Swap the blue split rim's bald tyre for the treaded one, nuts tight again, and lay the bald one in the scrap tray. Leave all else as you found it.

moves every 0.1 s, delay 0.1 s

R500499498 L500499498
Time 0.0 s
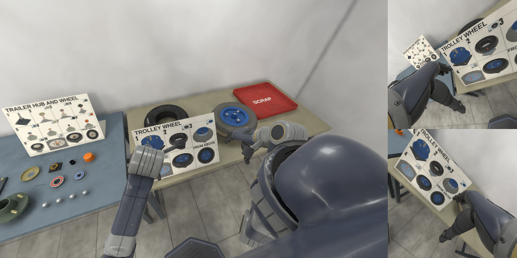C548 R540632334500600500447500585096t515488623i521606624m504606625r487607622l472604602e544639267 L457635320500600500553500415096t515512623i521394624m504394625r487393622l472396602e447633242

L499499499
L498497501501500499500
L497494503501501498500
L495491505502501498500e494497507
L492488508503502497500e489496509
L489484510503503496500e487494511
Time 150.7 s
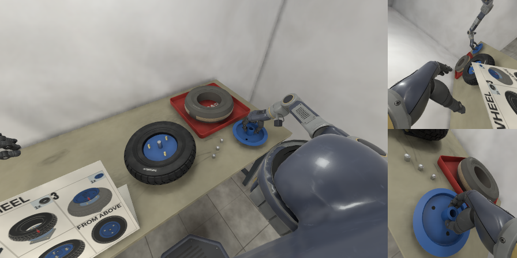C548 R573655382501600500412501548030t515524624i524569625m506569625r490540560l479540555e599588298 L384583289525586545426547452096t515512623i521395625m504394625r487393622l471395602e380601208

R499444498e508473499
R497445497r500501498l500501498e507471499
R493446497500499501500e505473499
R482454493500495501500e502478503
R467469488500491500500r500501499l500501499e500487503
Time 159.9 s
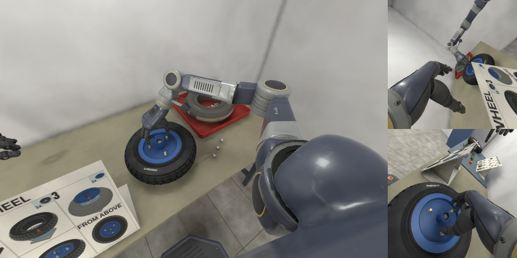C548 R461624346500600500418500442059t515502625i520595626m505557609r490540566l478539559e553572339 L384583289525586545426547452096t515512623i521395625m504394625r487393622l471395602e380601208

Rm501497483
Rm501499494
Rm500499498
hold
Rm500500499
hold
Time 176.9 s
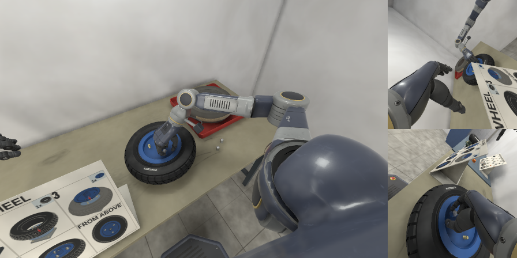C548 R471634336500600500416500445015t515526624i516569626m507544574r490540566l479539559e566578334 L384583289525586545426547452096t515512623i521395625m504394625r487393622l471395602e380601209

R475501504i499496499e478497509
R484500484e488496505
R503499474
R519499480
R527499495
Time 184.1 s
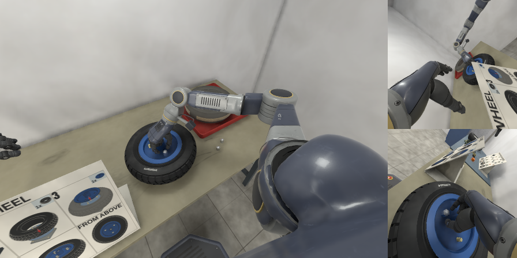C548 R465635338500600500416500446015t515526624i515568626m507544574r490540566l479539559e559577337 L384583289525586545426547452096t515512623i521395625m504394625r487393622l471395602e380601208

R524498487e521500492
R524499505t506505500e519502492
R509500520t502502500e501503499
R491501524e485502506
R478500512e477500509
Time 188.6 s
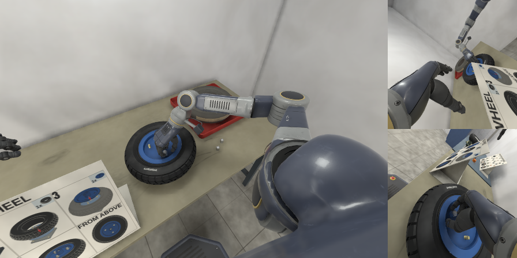C548 R471635336500600500416500445014t515527624i515570626m507544574r490540566l479539559e565577335 L384583289525586545426547452096t515512623i521395625m504394625r487393622l471395602e380601209

R487500502i500494499
R497499489i500498499
R506499485500498500500
R506499490500487500500i500501500
R503499497500475500500e481502506
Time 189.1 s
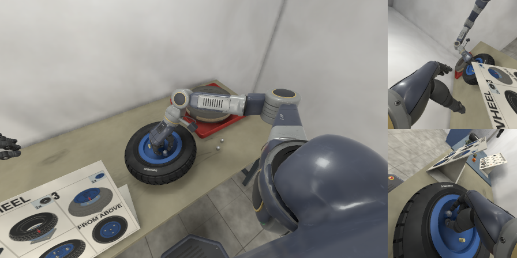C548 R467635336500600500417500445014t515526624i515567625m507544574r490540566l479539559e561577336 L385583289525586545426547452096t515512623i521395625m504394625r487393622l471395602e380601208

R500500500500469500500
R499500500500470500500
R500500499500481500500e480498505
hold
hold
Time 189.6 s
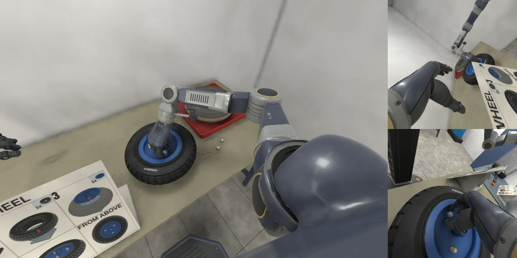C548 R467635335500600500449500414015t515526624i515568625m507544574r490540566l479539559e550578339 L384583289525586545426547452096t515512623i521395625m504394625r487393622l471395602e381601208

hold
R501499500
hold
hold
hold
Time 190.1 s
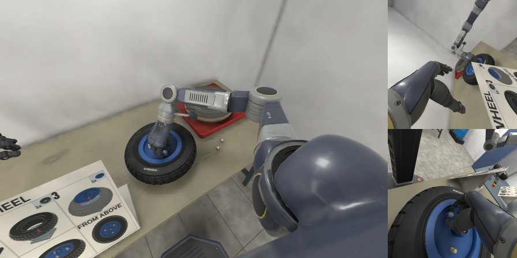C548 R467635335500600500451500413015t515526624i515568625m507544574r490540566l479539559e550577339 L384583289525586545426547452096t515512623i521395625m504394625r487393622l471395602e380601208

hold
hold
hold
hold
R502500500
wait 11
Rt500502500i500498500
Rt500505500i500495500
hold
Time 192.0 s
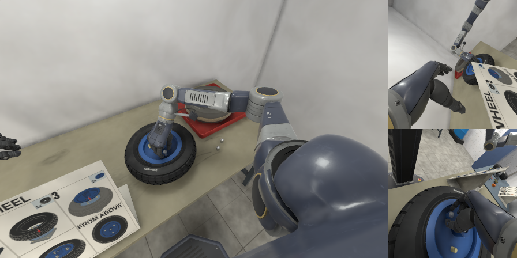C548 R468635335500600500451500413015t515526624i515568625m507544574r490540566l479539559e550577339 L384583289525586545426547452096t515512623i521395625m504394625r487393622l471395602e380601208

Rt500505500i500495500
Rt500504500i500495500
Rt500510497i501490497r500500499
Rt503527488i505472487m500500497r500500497l500500498
Rt505539479i508462477
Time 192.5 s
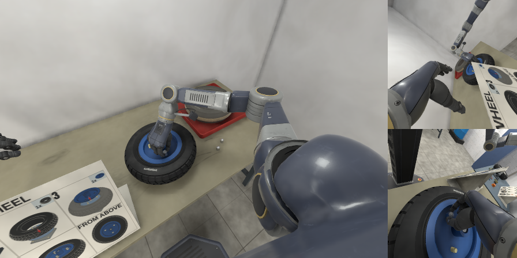C548 R468635335500600500451500413003t515534624i516560625m507544573r490540566l479539559e550577339 L384583289525586545426547452096t515512623i521395625m504394625r487393622l471395602e380601208

Rm500500497r500500497l501500497
R501499499500508500500t506540477i509460475m500500497r500500497l501501497
R501499499500518500500t506538479i508462477m500500497r500500497
R501499499500524501500t505536481i507465480m500500497r500500497l500500498e520499495
R500499499500525501500t506532484i507468483m500500497r500500497l500500498
R500499499500525500500t506527488i505473487m500500497l500500498
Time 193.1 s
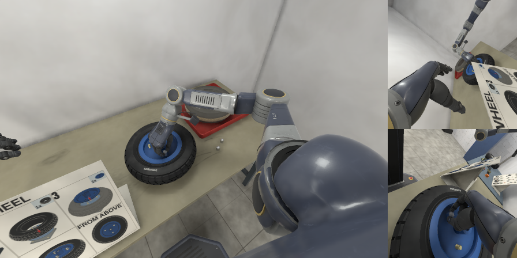C548 R468636335500600500437500423002t514535623i516560625m507544569r490540561l479540555e556578337 L384583289525586545426547452096t515512623i521395625m504394625r487393622l471395602e380601208

R500499500500524500500t508523491i504477490m500500497r500501497l500501498
R500499500501516501500t508520492i503480492m500500497l500501498
Rt509518493i503482493m500500497
R500499501500501500500t509518494i503484494m500501498r500501499l500501499
Rt510521492i504481492l500501499
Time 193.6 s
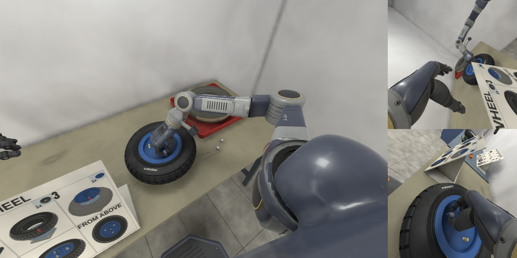C548 R468636335500600500413500452003t511534623i516560625m507544564r490541557l479541552e564577335 L384583289525586545426547452096t515512623i521395625m504394625r487393622l471395602e380601209

Rt510528488i504475488r499501499
Rt510529487i504474487r499501499
Rt508526489i501475488
Rt503511496i500489496
Rt501499500i501501500r501499501
Rt500498500i500502500
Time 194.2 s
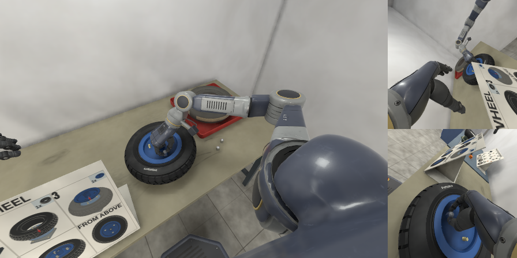C548 R467636335500600500413500452004t512534623i519560625m507545563r490542556l478542551e564577335 L384583289525586545426547452096t515512623i521395625m504394625r487393622l471395602e380601208

Rt501497500i501503500
Rt501496500i501504500
R501499499t502492500i499508500m500499504r500500503l500499503
Ri497507501m500499506r500499504
Rt502496501r500498504l500498506
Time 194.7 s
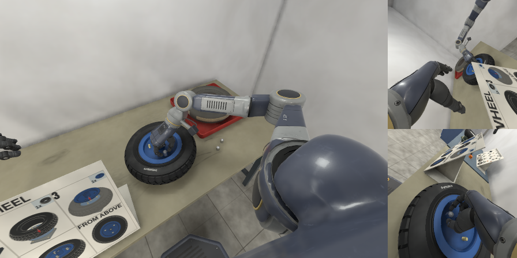C548 R467635335500600500412500452014t513527623i519567625m507544565r491541558l478541552e564577335 L384583289525586545426547452096t515512623i521395625m504394625r487393622l471395602e380601208

Ri497501500m499500506r499500505
Rm499500505r499500504l500500503
Rm499500505r499501503l501500502
Rm500500502r500500502
Rm500500502r500500502
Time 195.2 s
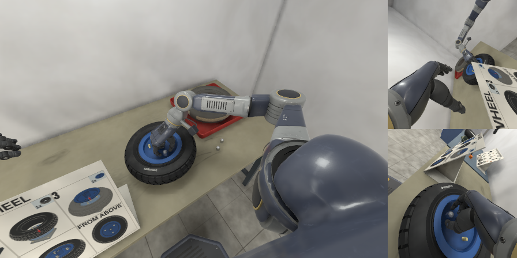C548 R467635335500600500413500452017t515524624i515570625m506544573r490540565l479540558e564577335 L384583289525586545426547452096t515512623i521395625m504394625r487393622l471395602e380601208

Rl500500501
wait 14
R507479502500504500500e507486499
R515462505500508500500e516475496
R526470509500512500500t500499500e529481488
R535487512500516500500e535492481
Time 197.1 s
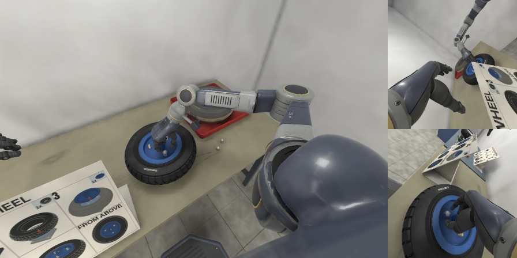C548 R470627336500600500410500457017t515524624i515570625m506544574r490540566l478540559e568571334 L384583289525586545426547452096t515512623i521395625m504394625r487393622l471395602e381601208

R539496515500519500500e536494477
R538499515500519500500e534496475
R538500515500519500500e531495474
R538500515500519500500e528496473
R538499515500519500500e526496472
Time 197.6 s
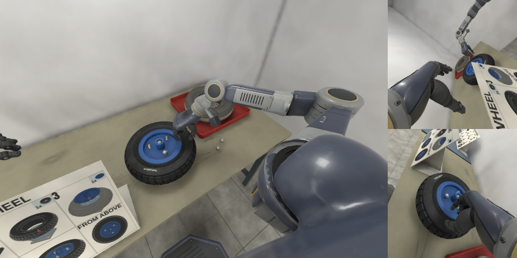C548 R490624345500600500401500489018t515523624i515570625m506544574r490540566l478540559e587567321 L384583289525586545426547452096t515512623i521395625m504394625r487393622l471395602e380601208

R538499514500519500500e523494472
R538500515500519500500e520494473
R538500515500519500500e517494474
R538500515500519499500
R537501514500518499500
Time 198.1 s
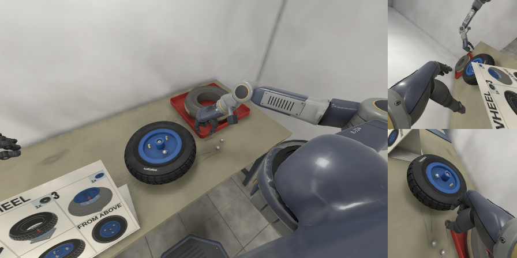C548 R508624352499600500402499522018t515523624i515570625m506544574r490540566l478540559e600565305 L384583289525586545426547452096t515512623i521395625m504394625r487393622l471395602e380601209

R535511514500518500500
R532524513500516500500e507506484 Le500500500
R521539508501510500500e503513492
R509550503501504500500e499522500
R502554500e495531504
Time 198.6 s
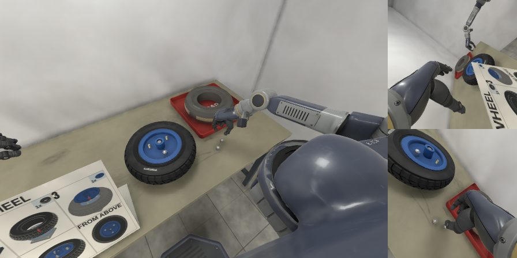C548 R527631360500600500415500552018t515523624i515570625m506544574r490540566l478540559e605567295 L384583289525586545426547452096t515512623i521395625m504394625r487393622l471395602e380601209

R500550499500500499500e494530504
R500531498e496517503
hold
R500500499
hold
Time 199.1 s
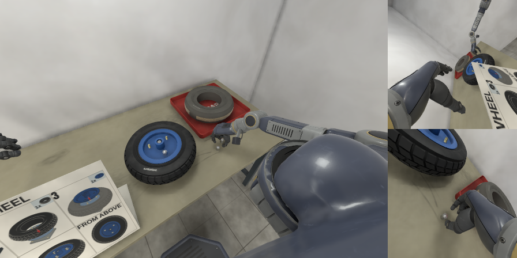C548 R528654360500600500415500553018t515523624i515570625m506544574r490540566l478540559e603578296 L384583289525586545426547452096t515512623i521395625m504394625r487393622l471395602e380601208

hold
hold
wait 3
R500498499
hold
hold
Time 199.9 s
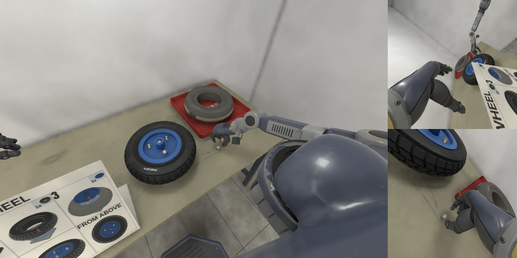C548 R528654361500600500415500553018t515523624i515570625m506544574r490540566l478540559e603578296 L384583289525586545426547452096t515512623i521395625m504394625r487393622l471395602e380601208

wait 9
R500511499500499500500
R501521498500497500500
R501521499
R500516499
R500509499
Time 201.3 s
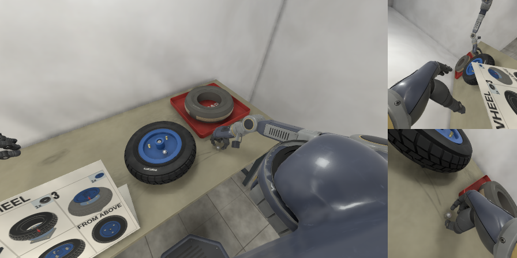C548 R528661360500600500414500551018t515523624i515570625m506544574r490540566l478540559e602583296 L384583289525586545426547452096t515512623i521395625m504394625r487393622l471395602e380601208

hold
hold
R500499499
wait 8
Rt500502500i500499500
Rt500505500i500496500
hold
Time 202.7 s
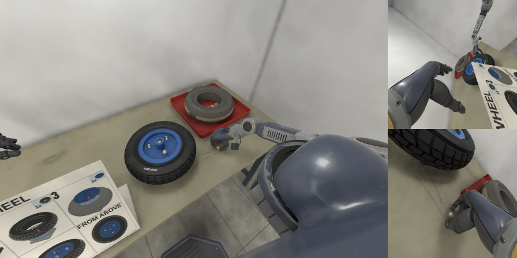C548 R528663360500600500414500551017t515524624i515570625m506544574r490540566l478540559e601585296 L384583289525586545426547452096t515512623i521395625m504394625r487393622l471395602e380601208

Rt500505500i500495500
Rt500504500i500495500
Rt500504500i500495500
Rt500504500i500495500
Rt500504500i500495500
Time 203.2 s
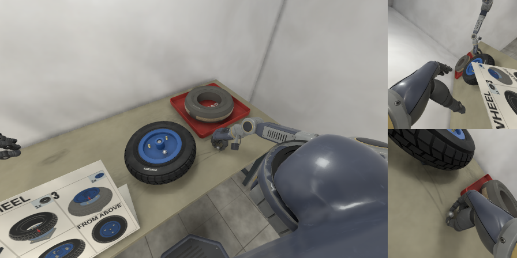C548 R528663360500600500414500551008t515531624i515563625m506544574r490540566l478540559e601585296 L384583289525586545426547452096t515512623i521395625m504394625r487393622l471395602e380601208

Rt500502500i500499500
Rt501504499i501496499m500500499r500500499
Rt501508497i502491497m500500497r500500497l501500498
Rt501512496i502488496
R500499499m500500497r500500497l501500497
R500484499t501512497i502488496m500500497r500500497e503488501
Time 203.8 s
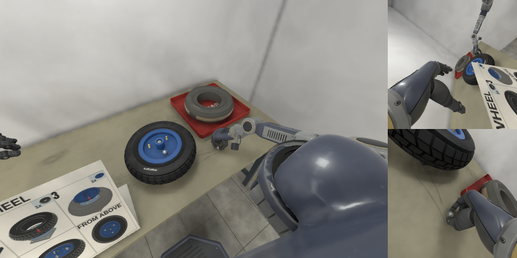C548 R528663360500600500414500551004t515533624i516561626m506544573r490540565l479540558e601585296 L384583289525586545426547452096t515512623i521395625m504394625r487393622l471395602e380601208

R501462499m500500497l500500498e506476500
R501449499m500500497r500500497l500500498e507470499
R500447499i501488496m500500497r500500497l500500498e506471498
R499448499500500501500e504472498
R497449499m500500497r500501497l500501498e502471500
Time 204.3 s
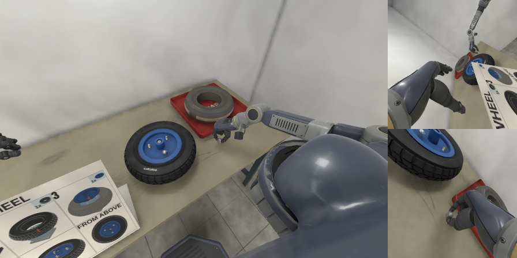C548 R528644360500600500414500551004t515533624i517560625m506544568r490540560l479540554e604573295 L384583289525586545426547452096t515512623i521395625m504394625r487393622l471395602e380601208

R486455498
R472462497500499500500m500500497l500501498
R460475497
R453489496500498500500m500501498r500501499l500501499e480484535
R449497496e474485539
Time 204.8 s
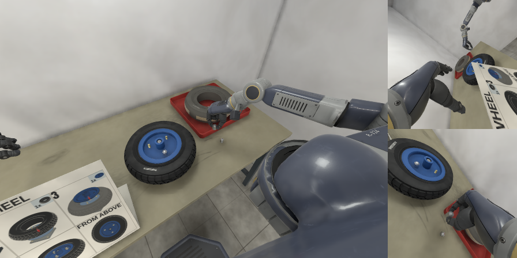C548 R517622360500600500414500550004t515533624i516560625m506544564r490541557l478541552e601559302 L384582289525586545426547452096t515512623i521395625m504394625r487393622l471395602e380600209

R449499495500499500500e470488539
R449500495500499500500r499501499e468491537
R449499495500498501500e463494536
R449499495e462497533
R450500496501499500500e458498531
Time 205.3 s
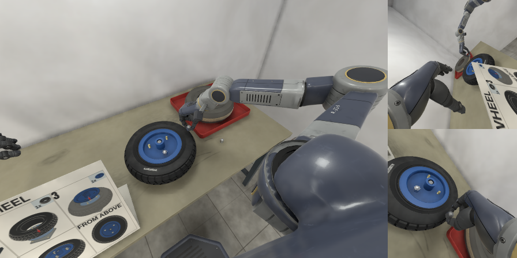C548 R489622357500600499412500548004t515533624i516560625m506545563r490542556l478542551e585553322 L384583289525586545426547452096t515512623i521395625m504394625r487393622l471395602e380601208

R455510496501499500500e459504527
R461521496e464511522
R476519497500499501500
R491508499
hold
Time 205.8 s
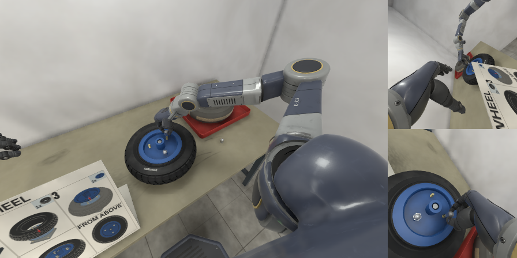C548 R467628356500600500411500546004t515533624i516560625m506545563r490542556l478542551e566556335 L384583289525586545426547452096t515512623i521395625m504394625r487393622l471395602e381601208

hold
hold
R501500499
hold
hold
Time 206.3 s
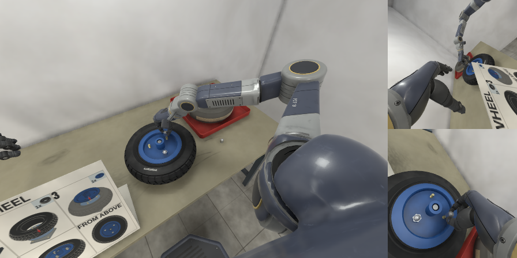C548 R466628356499600500411500546004t515533624i516560625m506545563r490542556l478542551e565557335 L384583289525586545426547452096t515512623i521395625m504394625r487393622l471395602e380601208

hold
hold
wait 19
Rt503512496r500501500
hold
R501503500
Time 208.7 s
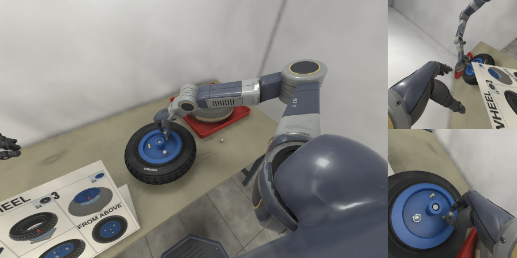C548 R466629356500600500411500546004t516533624i516560625m506545563r490542556l478542551e565557335 L384583289525586545426547452096t515512623i521395625m504394625r487393622l471395602e380601208

R501508500
R501509500
R500507500t500512496
R500506499
R501506499
